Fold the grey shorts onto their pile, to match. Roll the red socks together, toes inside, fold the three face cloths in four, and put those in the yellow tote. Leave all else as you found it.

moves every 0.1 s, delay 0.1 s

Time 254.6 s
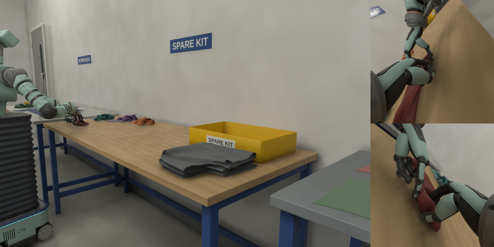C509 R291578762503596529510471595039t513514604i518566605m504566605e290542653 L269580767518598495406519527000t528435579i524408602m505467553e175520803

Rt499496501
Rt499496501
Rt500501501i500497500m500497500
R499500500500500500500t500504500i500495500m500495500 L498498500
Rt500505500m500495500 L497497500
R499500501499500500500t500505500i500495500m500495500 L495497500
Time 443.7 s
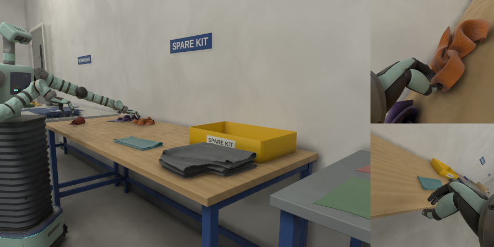C509 R335542619519596519598483491021t512522604i517556605m504556605e266539559 L396578797534594506408534482012t514472604i518448606m503448605e299519762

L496500499t499498501i500506500m500505500
Lt499498501i500507500m500505500
Lt499497500i500507499m500506500e500500499
Lt499495500i500509498m500506500
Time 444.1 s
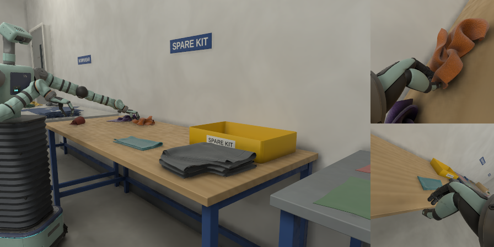C509 R335542619519596519598483491021t512522604i517556605m504556605e266539559 L396578797530595506407531482004t514469605i518452607m503453606e300517761

L498500498t499500499i499505498m500507499
Lm500508499
Lt499489496i498511496m501506497
Lt501476491i498516493m501508495
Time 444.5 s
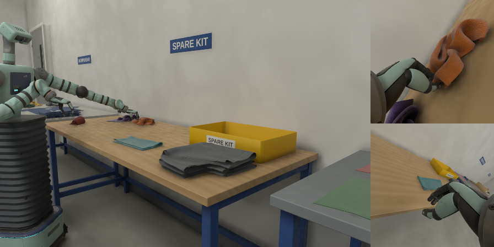C509 R335542619519596519598483491021t512522604i517556605m504556605e266539559 L396578797531595506407531482002t514472605i518456606m503458607e300517761

Lt503466485i498522489m501510493
Lt503466484i497522489
hold
hold
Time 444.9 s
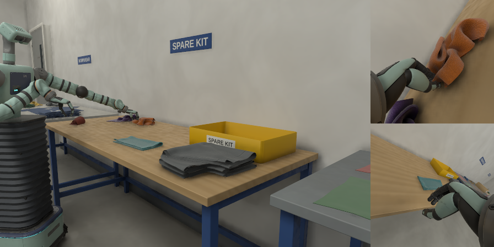C509 R335542619519596519598483491021t512522604i517556605m504556605e266539559 L396578797530595506407531482000t514469605i518456606m507459606e300517761

hold
hold
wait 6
Le503498497
L499500498
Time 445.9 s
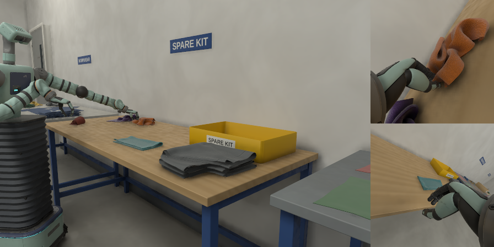C509 R335542619519596519598483491021t512522604i517556605m504556605e266539559 L396578797530595506407531482000t514469605i519455606m507458606e300517761

hold
hold
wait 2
Le502498499
hold
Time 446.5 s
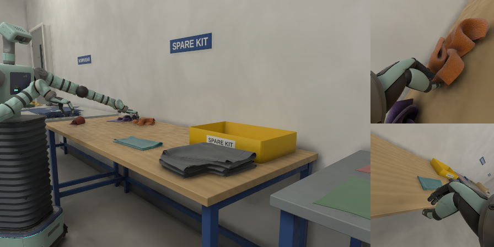C509 R335542619519596519598483491021t512522604i517556605m504556605e266539559 L396578797530595506407531482000t515469605i519455606m507458606e301516760

L494502502500500498500e496488515
L491496499501500496500
L481491500501497495500
L475484496501497494500
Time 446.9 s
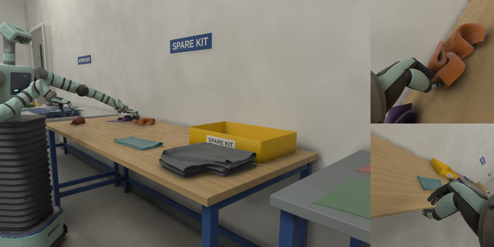C509 R336542619519596519598483491021t512522604i517556605m504556605e266539559 L397577796534594506408535484000t515469605i519455606m507458606e299512766

L482472491502499491500
L486472491502500491500
L487476490501500493500
L487478488500500496500
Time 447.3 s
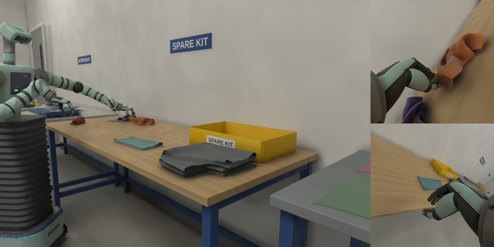C509 R335542620519596519598483491021t512522604i517556605m504556605e266539559 L389570794542590510412543481000t515469605i519455606m507458606e282508783

L487478488500500497500
L485479488500500497500
L484480487500500497500
L484480486500500497500
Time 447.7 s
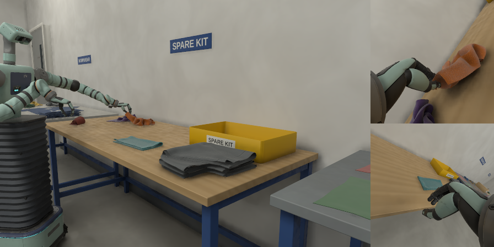C509 R336542619519596519598483491021t512522604i517556605m504556605e266539559 L383560789547587511415549482000t515469605i519455606m507458606e274505789

L485480485
L485481485500500498500
L486485487500499498500
L489489489500500498500
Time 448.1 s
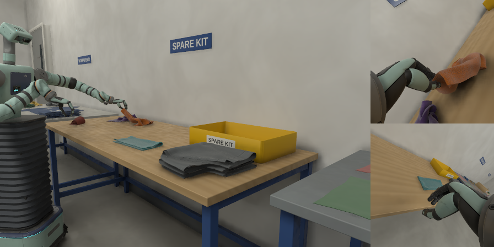C509 R335542619519596519598483491021t512522604i517556605m504556605e266539559 L376552783550586512416552481000t515469605i519455606m507458606e268500793

L493492493
hold
hold
hold
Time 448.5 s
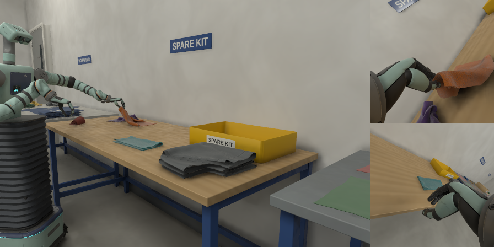C509 R335542619519596519598483491021t512522604i517556605m504556605e266539559 L373549780552585512417553481000t515469605i519455606m507458606e266498794

hold
hold
hold
hold
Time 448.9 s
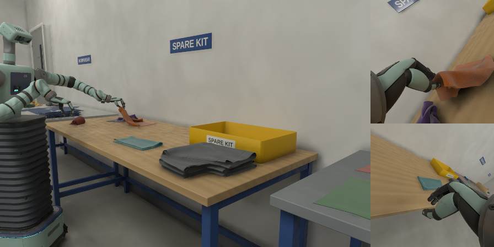C509 R335542619519596519598483491021t512522604i517556605m504556605e266539559 L374549780552585512417553481000t515469605i519455606m507458606e266498794

hold
hold
hold
hold
R498498497501500500500t500499500i500501500m500501500 L497489497
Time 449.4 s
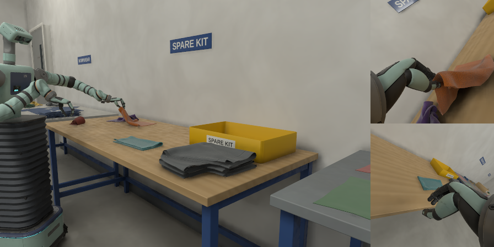C509 R335542619519596519598483491021t512522604i517556605m504556605e266539559 L374549780552585512417553481000t515469605i519455606m507458606e266498794

R497498494502500500500t500493500i500507500m500507500 L495480494500500501500
R496497491503500500500t500488500i500512500m500512500 L494470489
R495496489503500501500t500484500i500516500m500516500 L493463485500500501500
R495496489504500501500i500511500 L493460483500500502500
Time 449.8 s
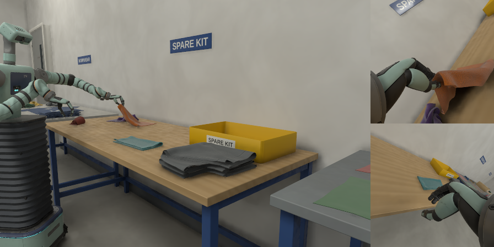C509 R335541617518596522598483491033t512517605i517562605m504562605e264539557 L372542777551585512417552481000t515469605i519455606m507458606e265493795

R495497489504500500500 L494461482499501502500
R495497488504500500500 L495463481499501502500
R495497488504500501500 L495465481e503482497
R495497488504500501500 L495466480500501502500
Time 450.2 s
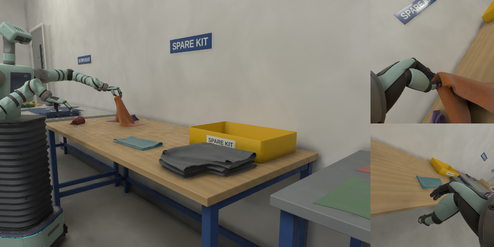C509 R333540613518595527598485490055t512505605i518573605m504574605e259537553 L370526770549587511415550481000t515469605i519455606m507458606e264483795

R495496489504500501500 L496467479499501502500
R495496488503500501500 L496470478
R495496488504500500500 L497472477500500501500
R495497488504500500500 L499472474500500501500
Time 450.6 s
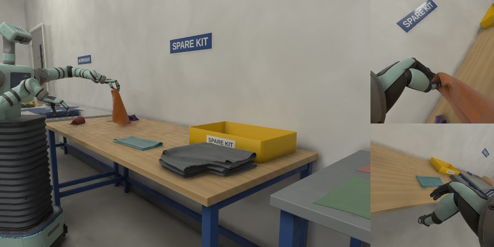C509 R331540609516593532599487489056t512505605i518573605m504574605e254536549 L369514762547588510414548482000t515469605i519455606m507458606e266478794

R495497488504500501500 L501472472500501501500
R495497487505500501500 L503473470500501501500
R495496487505500500500 L505474468
R495496487504500500500 L506475466500500501500
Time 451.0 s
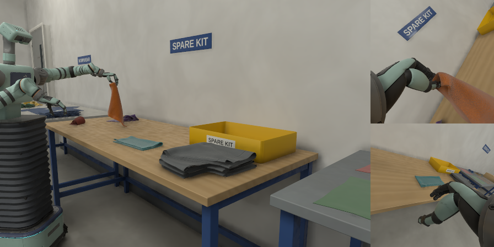C509 R329538603515591539599489489056t512505605i518573605m504574605e248535546 L369501749545589509413546482000t515469605i519455606m507458606e273479791

R495496487504499500500 L507476465
R495496487504499501500 L507476464
R495497487504500501500 L507477463499500500500
R495496488505500500500 L506478463
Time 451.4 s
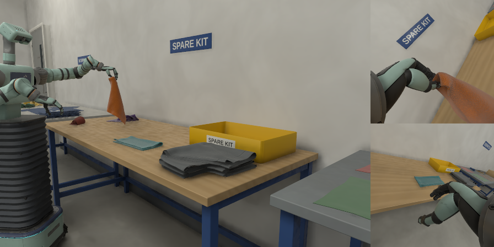C509 R328537597514588545599490489056t512505605i518573605m504574605e242533543 L373491734544589509412545482000t515469605i519455606m507458606e287480783

R495496488504500500500 L505479463500500500500
R495496488504500500500 L504481464500501501500
R496496489505500500500 L502482464e522489471
R496496490504499501500 L499484465
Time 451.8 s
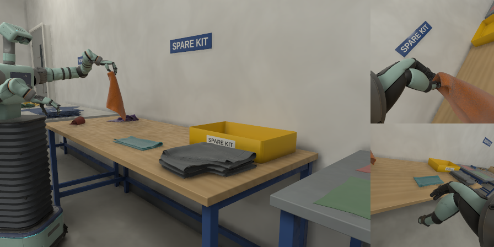C509 R326536592514585551599491488056t512505605i518573605m504574605e236532542 L376483717542590509412543482000t515469605i519455606m507458606e300478771

R496495490504499500500 L497485466500500500500
R497496491505500500500 L494487468500499500500
R498496492506500500500 L490488468500498500500
R498496492507500500500e496506503 L487490468500497500500
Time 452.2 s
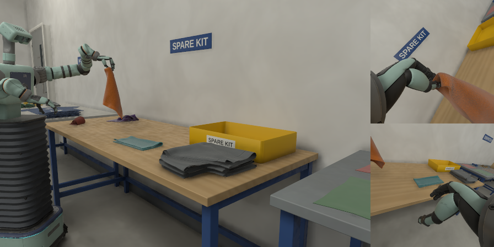C509 R325534588513581557599493488056t512505605i518573605m504574605e233531541 L375477702542590509411543482000t515469605i519455606m507458606e308473759

R498495492507500499500 L484490467499497500500
R498496493507500499500 L481491466499497500500
R498496494507500500500 L480492467500497500500
R499496495505500500500 L482494473500497500500
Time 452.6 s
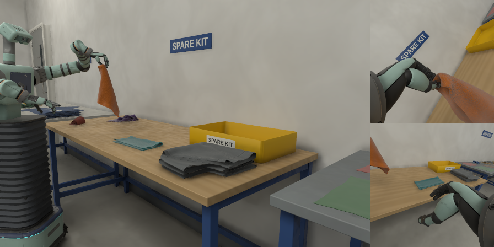C509 R324533584513575565599493488056t512505605i518573605m504574605e230533542 L369473687541590510412543478000t515469605i519455606m507458606e312467746

R499496497503500499500 L486496481500498500500
R499497500502500499500 L492497491
hold
hold
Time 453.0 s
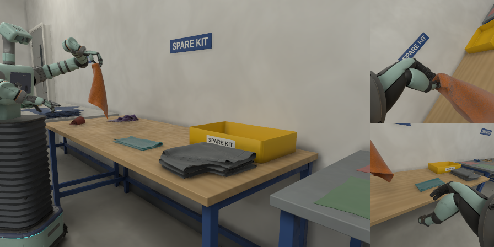C509 R324532582513570570599493488056t512505605i518573605m504574605e229534543 L363472678541590512413543475000t514469605i519455606m507458606e313462738

hold
hold
hold
L498499502
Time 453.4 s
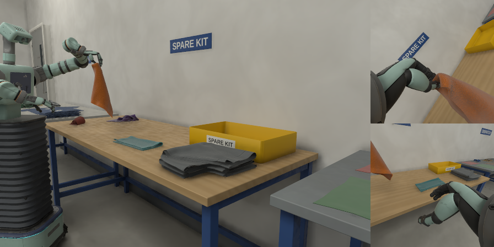C509 R324532583513570570599493488056t512505605i518573605m504574605e229534543 L363472678541590512413543475000t514469605i519455606m507458606e313462738

L498499503
hold
hold
hold
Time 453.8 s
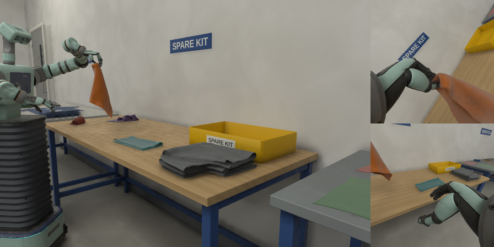C509 R324532583513570570599493488056t512505605i518573605m504574605e229534543 L363472678541590512413543475000t514469605i519455606m507458606e313462739

hold
hold
hold
hold
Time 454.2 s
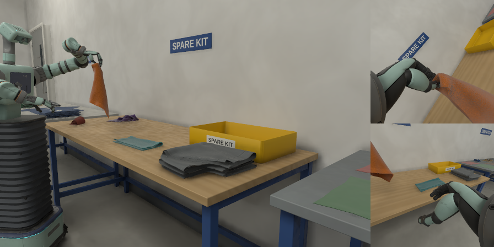C509 R324532583513570570599493488056t512505605i518573605m504574605e229534543 L363472678541590512413543475000t514469605i519455606m507458606e313462739

hold
hold
hold
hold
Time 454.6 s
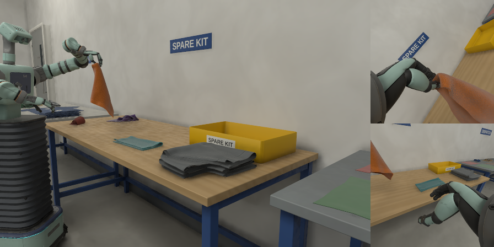C509 R324532583513570570599493488056t512505605i518573605m504574605e229534543 L363472678541590512413543475000t514469605i519455606m507458606e312462739

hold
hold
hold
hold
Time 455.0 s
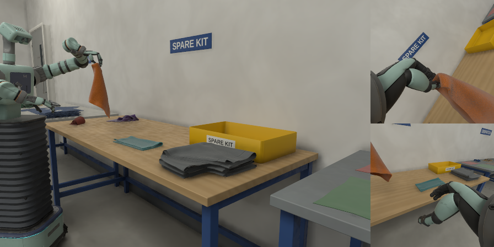C509 R324532583513570570599493488056t512505605i518573605m504574605e229534543 L363472678541590512413543475000t514469605i519455606m507458606e312462739

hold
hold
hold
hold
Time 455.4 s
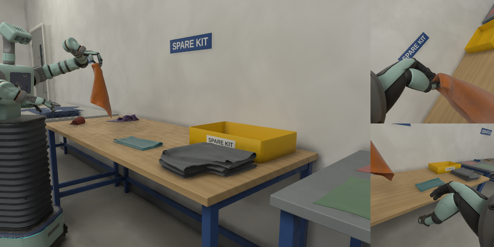C509 R324532583513570570599493488056t512505605i518573605m504574605e229534543 L363472678541590512413543475000t514469605i519455606m507458606e312462739

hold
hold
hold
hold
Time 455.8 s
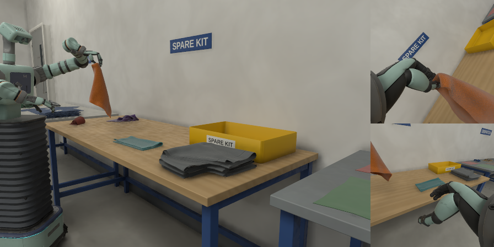C509 R324532583513570570599493488056t512505605i518573605m504574605e229534543 L363472678541590512413543475000t514469605i519455606m507458606e312462739

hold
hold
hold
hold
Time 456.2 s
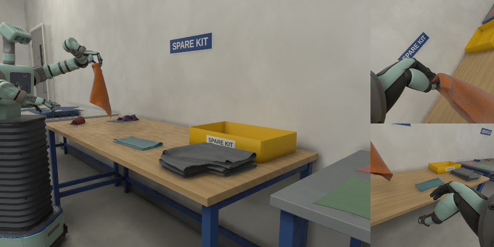C509 R324532583513570570599493488056t512505605i518573605m504574605e229534543 L363472678541590512413543475000t514469605i519455606m507458606e313462739

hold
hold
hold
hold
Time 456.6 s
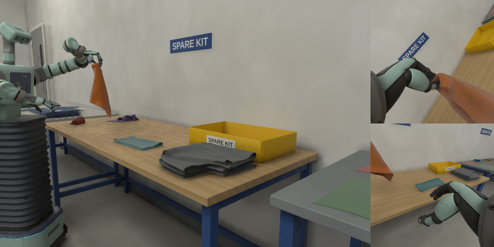C509 R324532583513570570599493488056t512505605i518573605m504574605e229534543 L363472678541590512413543475000t514469605i519455606m507458606e312462739

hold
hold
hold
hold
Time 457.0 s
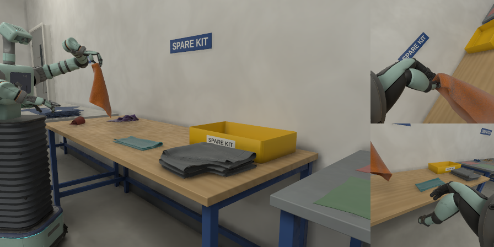C509 R324532583513570570599493488056t512505605i518573605m504574605e229534543 L363472678541590512413543475000t514469605i519455606m507458606e312462739

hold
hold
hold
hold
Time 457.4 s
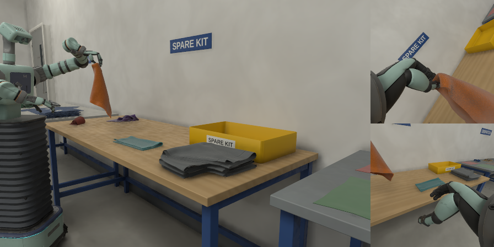C509 R324532583513570570599493488056t512505605i518573605m504574605e229534543 L363472678541590512413543475000t514469605i519455606m507458606e313462739

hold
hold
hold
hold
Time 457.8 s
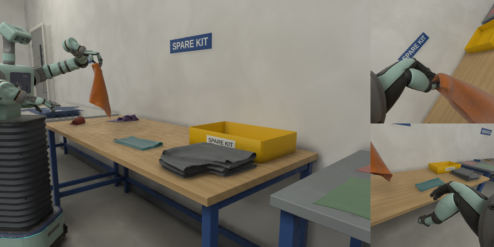C509 R324532583513570570599493488056t512505605i518573605m504574605e229534543 L363472678541590512413543475000t514469605i519455606m507458606e312462739

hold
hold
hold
B501498503
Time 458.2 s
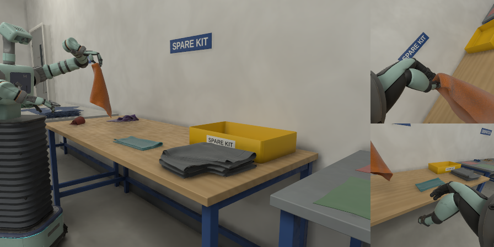C509 R324532583513570570599493488056t512505605i518573605m504574605e229534543 L363472678541590512413543475000t514469605i519455606m507458606e313462739

B503491511
B506482522
B509473532
B512466542
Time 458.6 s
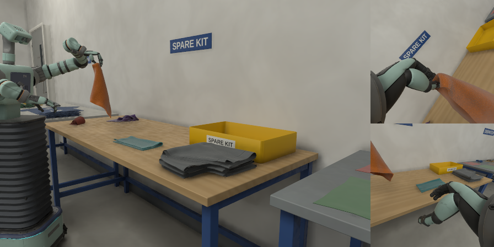C509 R328532584511571570599493491056t512505605i518573605m504574605e235534539 L363472681541590513414543472000t514469605i519455606m507458606e311462738

B515458551
L500498499500499500500 B518451559
B520447566
L500499499 B522443572
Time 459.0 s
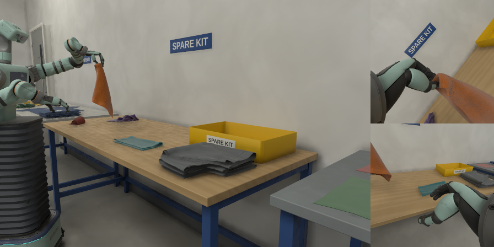C509 R345532581500570571600493506056t512505605i518573605m504574605e259534524 L365472683538590519419543459000t514469605i519455606m507458606e305462732

B524439576
B525437577
B525437578
B525438578
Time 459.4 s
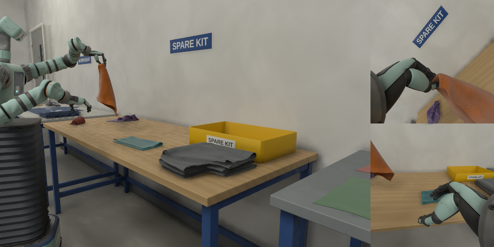C509 R367532584486570570596493526056t512505605i518573605m504574605e300534510 L367472687533590526429543444000t514469605i519455606m507458606e297462723

B524440575
B522443571
B520447565
B518452559
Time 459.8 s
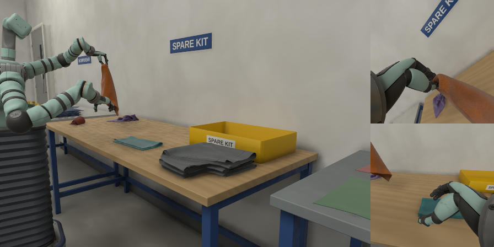C509 R395532594469570564587494550056t512505605i518573605m504574605e343534505 L369472694525591534446542428000t513469605i519455606m507457606e291462712

B515459551
B512466541
B509474531
B506483521
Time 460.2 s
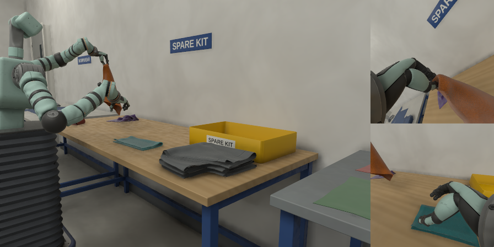C509 R410532603459570558578494563056t512505605i518573605m504574605e372534507 L369472698519591538458542420000t512469605i519455606m507457606e289462704

B503492511
hold
hold
hold
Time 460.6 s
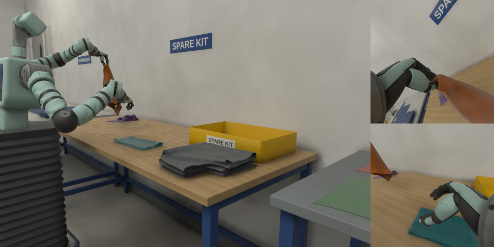C509 R414532607457570556575494566056t512505605i518573605m504574605e380534509 L368472699518591538461542418000t512469605i519455606m507457606e288461701

hold
L501499498
hold
hold
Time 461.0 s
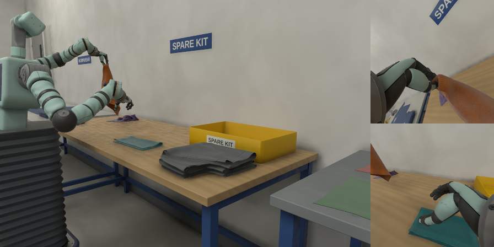C509 R413532606457570556575493566056t512505605i518573605m504574605e380534509 L368472699518591538461542418000t512469605i519455606m507457606e289461701

hold
hold
hold
hold
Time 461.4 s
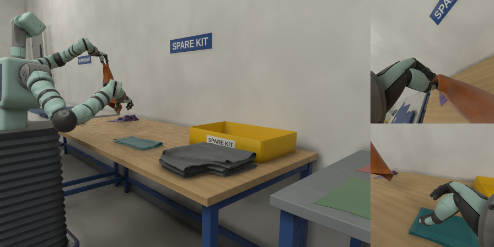C509 R413532607457570556575493566056t512505605i518573605m504574605e380534509 L368472699518591538461542418000t512469605i519455606m507457606e289461701

hold
hold
hold
hold
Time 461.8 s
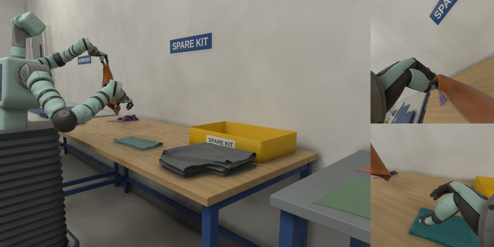C509 R413532606457570556575493566056t512505605i518573605m504574605e380534509 L368472699518591538461542418000t512469605i519455606m507457606e289461701

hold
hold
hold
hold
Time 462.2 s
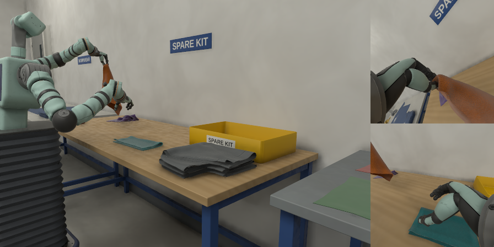C509 R413532607457570556575493566056t512505605i518573605m504574605e380534509 L368472699518591538461542418000t512469605i519455606m507457606e289461701

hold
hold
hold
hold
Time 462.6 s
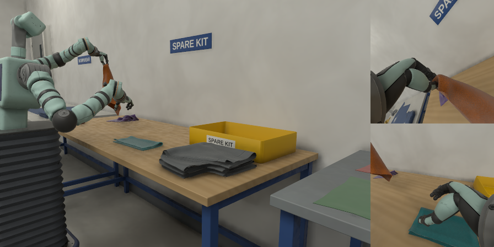C509 R413532607457570556575493566056t512505605i518573605m504574605e380534509 L368472699518591538461542418000t512469605i519455606m507457606e289461701

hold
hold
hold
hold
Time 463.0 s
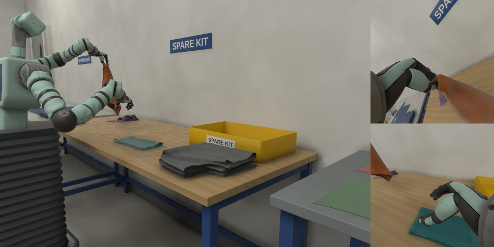C509 R413532607457570556575493566056t512505605i518573605m504574605e380534509 L368472699518591538461542418000t512469605i519455606m507457606e289461701

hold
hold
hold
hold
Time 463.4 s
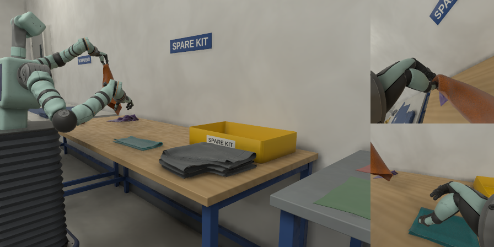C509 R413532607457570556575493566056t512505605i518573605m504574605e380534509 L368472699518591538461542418000t512469605i519455606m507457606e289461701

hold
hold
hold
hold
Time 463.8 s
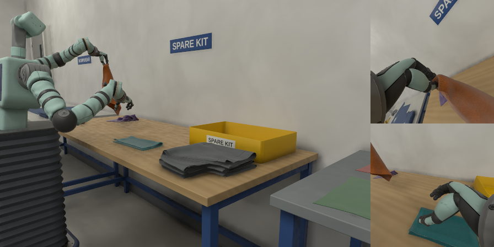C509 R413532607457570556575493566056t512505605i518573605m504574605e380534509 L368472699518591538461542418000t512469605i519455606m507457606e289461701

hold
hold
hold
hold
